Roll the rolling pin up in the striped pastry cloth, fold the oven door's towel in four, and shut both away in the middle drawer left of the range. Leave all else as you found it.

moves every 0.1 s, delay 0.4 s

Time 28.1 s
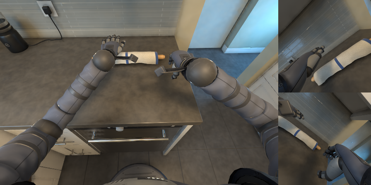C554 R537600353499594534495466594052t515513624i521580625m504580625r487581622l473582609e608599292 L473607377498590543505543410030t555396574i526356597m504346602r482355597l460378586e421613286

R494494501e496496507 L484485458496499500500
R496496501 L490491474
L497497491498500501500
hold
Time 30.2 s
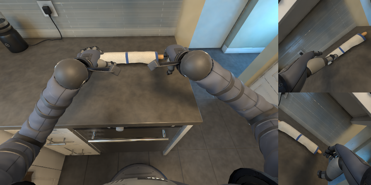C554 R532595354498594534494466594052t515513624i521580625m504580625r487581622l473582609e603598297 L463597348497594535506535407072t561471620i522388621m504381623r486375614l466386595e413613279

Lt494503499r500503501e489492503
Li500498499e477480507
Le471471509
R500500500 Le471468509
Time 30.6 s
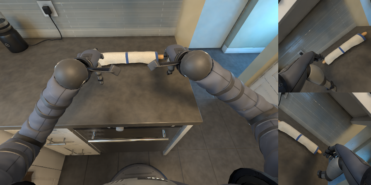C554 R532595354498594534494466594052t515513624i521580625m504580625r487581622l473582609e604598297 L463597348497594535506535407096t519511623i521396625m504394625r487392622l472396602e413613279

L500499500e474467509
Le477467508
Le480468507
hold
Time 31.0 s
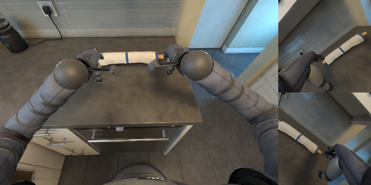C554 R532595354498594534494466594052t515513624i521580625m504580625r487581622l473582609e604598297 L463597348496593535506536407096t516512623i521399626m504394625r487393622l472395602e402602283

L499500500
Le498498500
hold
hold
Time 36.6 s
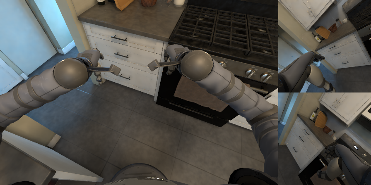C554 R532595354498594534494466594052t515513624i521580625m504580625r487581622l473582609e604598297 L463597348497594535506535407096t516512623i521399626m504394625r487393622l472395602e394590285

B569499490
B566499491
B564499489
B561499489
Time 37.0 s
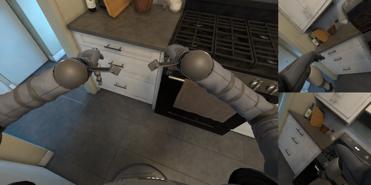C554 R532595354498594534494466594052t515513624i521580625m504580625r487581622l473582609e604598297 L463597348497594535506535407096t516512623i521399626m504394625r487393622l472395602e394590285

B557499490
B553499491
B549499492
B545499493
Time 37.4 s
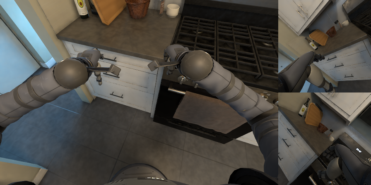C554 R532595354498594534494466594052t515513624i521580625m504580625r487581622l473582609e604598297 L463597348497594535506535407096t516512623i521399626m504394625r487393622l472395602e394590285

B541499494
B536499496
B531499497
B525500498
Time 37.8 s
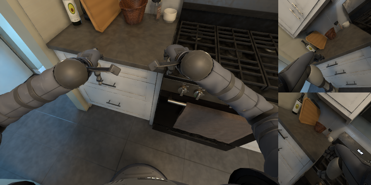C554 R532595354498594534494466594052t515513624i521580625m504580625r487581622l473582609e604598297 L463597348497594535506535407096t516512623i521399626m504394625r487393622l472395602e394590285

B520500499
B515500499
B510500498
B505500498
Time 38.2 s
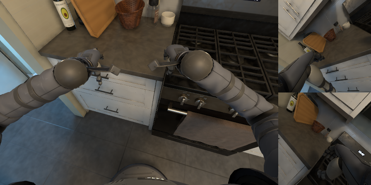C554 R532595353498594534494466594052t515513624i521580625m504580625r487581622l473582609e604598296 L463597348497594535506535407096t516512623i521399626m504394625r487393622l472395602e394590285

B509500491
B522499477
R501501502 B538498464
L503503507 B547498461
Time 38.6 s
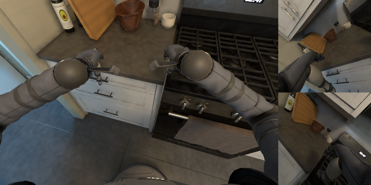C554 R532595353498594534494466594052t515513624i521580625m504580625r487581622l473582609e604598296 L463597348497594535506535407096t516512623i521399626m504394625r487393622l472395602e394590285

B547498463
B538499468
B522499481
L499496492
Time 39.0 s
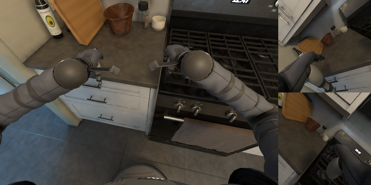C554 R532595354498594535494465594052t515513624i521580625m504580625r487581622l473582609e604598297 L463597348497594535506535407096t515512623i521399626m504394625r487393622l472395602e394590286

hold
hold
hold
hold
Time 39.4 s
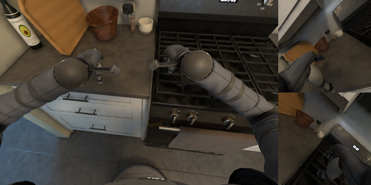C555 R532596353498594534494466594052t515513624i521580625m504580625r487581622l473582609e603598294 L463597347496594534506534406096t516512623i521399626m504394625r487393622l472395602e394590283

hold
hold
hold
hold
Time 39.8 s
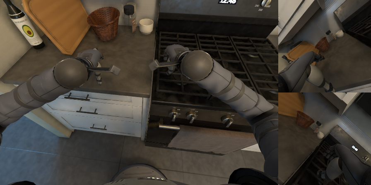C554 R532595354498594534494466594052t515513624i521580625m504580625r487581622l473582609e604598296 L463597348497594535506535407096t516512623i521399626m504394625r487393622l472395602e394590285

hold
R500503501 L500503501
R500508500e500508500 L500508500e500508500
R500516499e500517500 L500516499e500517501
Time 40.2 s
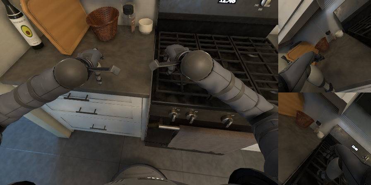C554 R532595354498594535494465594052t515513624i521580625m504580625r487581622l473582609e604598297 L463596348497594535506535407096t516512623i521399626m504394625r487393622l472395602e394590286

R500521500e500522500 L500521500e500522501
R500520501e500521501 L500520501e500521501
R500514501e500515501 L500514500e500515501
R500506499 L500506499
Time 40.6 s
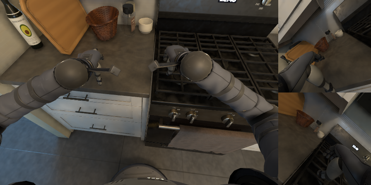C554 R532595354498594534494465594052t515513624i521580625m504580625r487581622l473582609e604598297 L463597348497594535506535407096t516512623i521399626m504394625r487393622l472395602e394590286

R500500499 L500500499
hold
hold
hold
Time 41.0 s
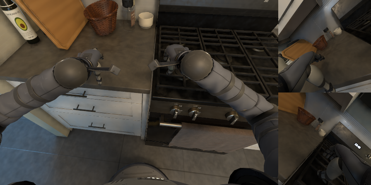C554 R532595354498594534494466594052t515513624i521580625m504580625r487581622l473582609e604598297 L463596348497594535506535407096t516512623i521399626m504394625r487393622l472395602e394590285

L485515495502503500500t500496501i500502500m500505500r500505500l500504502
L470529490504505500500t499489501i500509500m500512500r500512500l500509505
L463537487504506499500t499488501m500512500r500511500
L464538487504506499500t500488500i500506498m500512500r500511500
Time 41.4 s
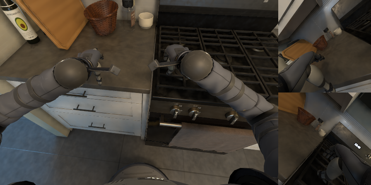C554 R532595354498594534494466594052t515513624i521580625m504580625r487581622l473582609e604598297 L463597348497594535506535407096t516512623i521399626m504394625r487393622l472395602e394590285

L466538483504506499500t500489500i500507499m500512500r500511500l501509503
L468536478505505499500t500488500i500511500m500512500r500511500l501511503
L469532473505504500500t500488500i500512500m500512500r500511500l500510502
L470530471505504500500t500489500i500512500m500512500r500512500l500513500
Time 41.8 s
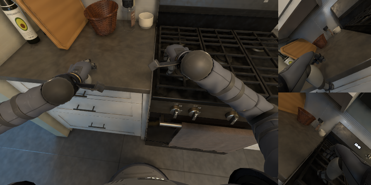C554 R533595354498594534494465594052t515513624i521580625m504580625r487581622l473582609e604598297 L450611344500591540499540409076t515499625i521409626m504408625r488406622l472404607e379588263

L471532478505503499500t500490500i500510500m500505500r500511500l500511500
L471538488505502499500t500497500i500505500m500505500r500506500l500504500
L472542496505501500500t500498500i500503500m500503500r500503500l500503500e499499492
L473544500505500500500t500499500i500502500m500501500
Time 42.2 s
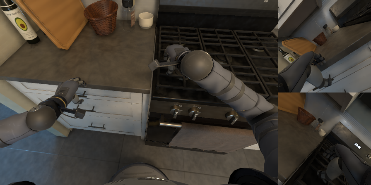C554 R532595354498594534494466594052t515513624i521580625m504580625r487581622l473582609e604598297 L436625333503588547493547412046t515484625i521423625m504423625r488421622l473418610e369576241

L476544502505500499500t501488497i500508498m500502499
L479544503505500499500t500496500i500502500m500501500l500501500
L483544507505500499500t500501500i500498500
L488545511504500500500i500496501
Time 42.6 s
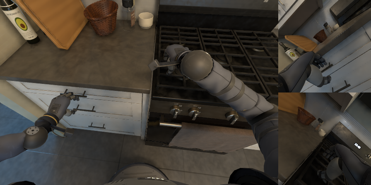C554 R532595354498594534494466594052t515513624i521580625m504580625r487581622l473582609e604598297 L424643330505584553492554416036t515480625i521429626m504428625r488428622l473425609e368574236

L493546514504500500500
L496546517504500500500
L499546519504499500500
L501543519503499500500
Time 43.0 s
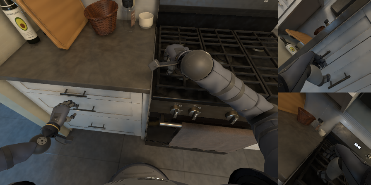C554 R532595354498594534494465594052t515513624i521580625m504580625r487581622l473582609e604598297 L416662333506581559492559420032t515477624i521430625m504429625r488428622l473426609e373588235

L502526513502500500500
L500509505
hold
L500499499
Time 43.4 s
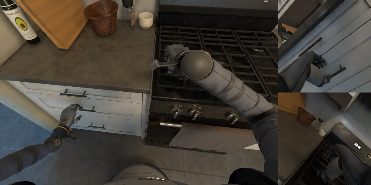C554 R532595354498594534494466594052t515513624i521580625m504580625r487581622l473582609e604598297 L415682341506577563493564423034t515477624i521429626m504429625r488428622l473426609e384605241

L500501500
L500507506
L501514512
L501517515
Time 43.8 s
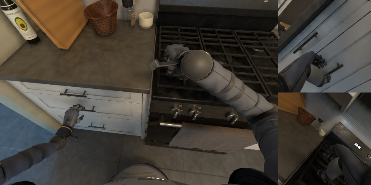C554 R532595354498594534494465594052t515513624i521580625m504580625r487581622l473582609e604598297 L415684342506577564492564424034t515477624i521429626m504429625r488428622l473426609e386607242

L500517515
L500517514
L501516513
L501510508
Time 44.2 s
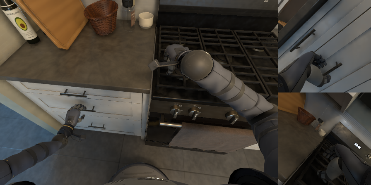C554 R532595354498594534494466594052t515513624i521580625m504580625r487581622l473582609e604598297 L416689346506577564492564424034t515477624i521429626m504429625r488428622l473426609e390611247

L500503503
hold
Lt500497500i500505500m500504500r500505500l500504500
Lt500496500m500505500r500506500l500505500
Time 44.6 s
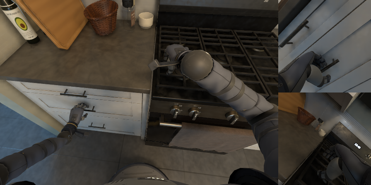C554 R532595354498594534494466594052t515513624i521580625m504580625r487581622l473582609e604598297 L416696351506577564492564424034t515477624i521429626m504429625r488428622l473426609e396615253

Lt500496500i500506500m500505500r500506500l500505500
Lt500497500i500506500m500505500r500506500l500505500
Lt500497500i500506500m500505500r500506500l500505500
Lt500497500i500506500m500505500r500506500l500505500
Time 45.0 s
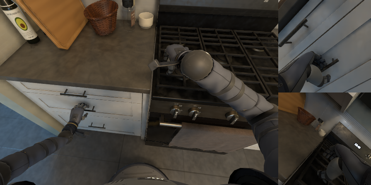C554 R532595354498594534494466594052t515513624i521580625m504580625r487581622l473582609e604598297 L416696351506577564492564424028t515475624i521433626m504432625r488432622l472430609e396615253

Lt500497500i500506500m500505500r500506499l500505500
Lt500496500i500506500m500505500r500506499l500506500
Lt500496500i500506500m500505500r500506500l500506500
Lt500496500i500506499m500505500r500500499l500506500
